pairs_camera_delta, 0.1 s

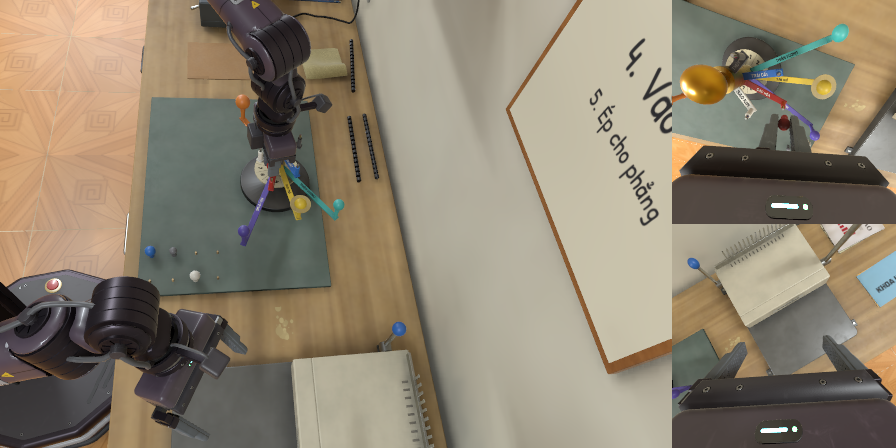R -159 223 664, 30 61 73, -32 79 -53, 110. L -124 -113 940, -16 50 85, 33 84 -43, 16. Base. Camera 984, 16 -50 -85

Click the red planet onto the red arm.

R: position x=+0 y=+0 z=+0 | L: position x=+3 y=+0 z=+6 rotation rx=+0.1 ry=+0.1 rz=-0.1 grip=-16 | base forward=+0 left=+0 turn_left=+0.0
